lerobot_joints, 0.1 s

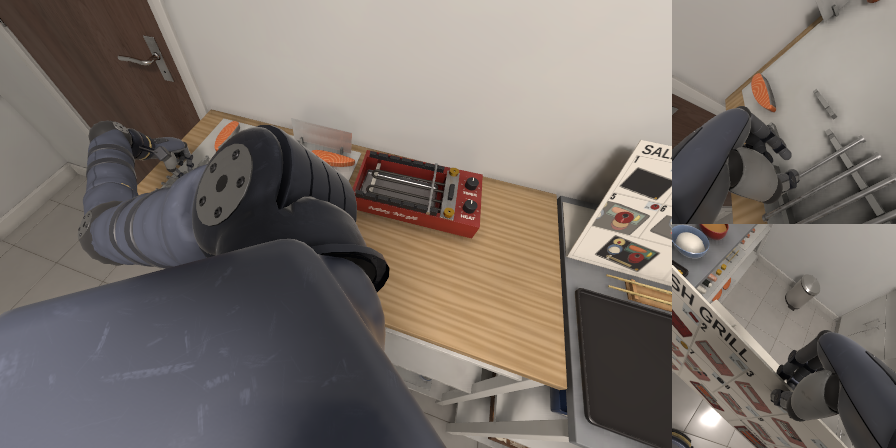R joints -4 124 7 125 93 -68 85, 417 -374 384, -16 14 -98, 73 -65 -21, 0, tips 15 39 124, 21 53 125, 4 50 126, -12 46 121, -27 50 109. L joints -53 26 91 52 84 -60 -58, -151 760 77, 0 0 -100, -61 -79 0, 5, tips 15 -33 124, 16 -61 126, 7 -43 74, -10 -41 66, -21 -39 60. Torso joints 846. Base. Head 73 56. Camera 72 68 696, 17 53 -83, 95 -30 0
{"right_j1.pos": -4.4, "right_j2.pos": 124.1, "right_j3.pos": 6.9, "right_j4.pos": 125.3, "right_j5.pos": 93.2, "right_j6.pos": -68.1, "right_j7.pos": 85.0, "right_grip.pos": 0, "right_thumb_x.pos": 14.7, "right_thumb_y.pos": 38.5, "right_thumb_z.pos": 124.5, "right_index_x.pos": 21.2, "right_index_y.pos": 53.2, "right_index_z.pos": 124.8, "right_middle_x.pos": 3.8, "right_middle_y.pos": 49.7, "right_middle_z.pos": 126.1, "right_ring_x.pos": -12.2, "right_ring_y.pos": 46.2, "right_ring_z.pos": 121.4, "right_little_x.pos": -27.5, "right_little_y.pos": 49.6, "right_little_z.pos": 108.7, "left_j1.pos": -52.6, "left_j2.pos": 26.0, "left_j3.pos": 90.5, "left_j4.pos": 51.7, "left_j5.pos": 84.0, "left_j6.pos": -60.1, "left_j7.pos": -57.9, "left_grip.pos": 5, "left_thumb_x.pos": 15.1, "left_thumb_y.pos": -32.7, "left_thumb_z.pos": 124.3, "left_index_x.pos": 15.9, "left_index_y.pos": -61.2, "left_index_z.pos": 125.8, "left_middle_x.pos": 6.6, "left_middle_y.pos": -43.3, "left_middle_z.pos": 74.0, "left_ring_x.pos": -10.1, "left_ring_y.pos": -40.6, "left_ring_z.pos": 66.0, "left_little_x.pos": -21.0, "left_little_y.pos": -38.8, "left_little_z.pos": 59.7, "t1.pos": 846.5, "forward.pos": 0.0, "left.pos": 0.0, "turn_left.pos": 0.0, "pan.pos": 72.5, "tilt.pos": 56.0}

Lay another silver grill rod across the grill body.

{"right_j1.pos": -4.4, "right_j2.pos": 124.2, "right_j3.pos": 7.0, "right_j4.pos": 125.4, "right_j5.pos": 93.4, "right_j6.pos": -68.2, "right_j7.pos": 85.0, "right_grip.pos": 0, "right_thumb_x.pos": 13.6, "right_thumb_y.pos": 53.8, "right_thumb_z.pos": 118.6, "right_index_x.pos": 20.0, "right_index_y.pos": 43.6, "right_index_z.pos": 121.1, "right_middle_x.pos": 4.1, "right_middle_y.pos": 45.1, "right_middle_z.pos": 123.9, "right_ring_x.pos": -12.0, "right_ring_y.pos": 43.5, "right_ring_z.pos": 119.9, "right_little_x.pos": -27.5, "right_little_y.pos": 49.5, "right_little_z.pos": 108.6, "left_j1.pos": -52.6, "left_j2.pos": 26.1, "left_j3.pos": 90.4, "left_j4.pos": 51.7, "left_j5.pos": 83.8, "left_j6.pos": -60.0, "left_j7.pos": -57.8, "left_grip.pos": 4, "left_thumb_x.pos": 15.2, "left_thumb_y.pos": -32.6, "left_thumb_z.pos": 124.3, "left_index_x.pos": 15.1, "left_index_y.pos": -60.8, "left_index_z.pos": 125.9, "left_middle_x.pos": 6.6, "left_middle_y.pos": -43.3, "left_middle_z.pos": 73.9, "left_ring_x.pos": -10.2, "left_ring_y.pos": -40.7, "left_ring_z.pos": 66.0, "left_little_x.pos": -21.1, "left_little_y.pos": -39.2, "left_little_z.pos": 59.3, "t1.pos": 846.6, "forward.pos": 0.0, "left.pos": 0.2, "turn_left.pos": 0.0, "pan.pos": 72.5, "tilt.pos": 56.0}
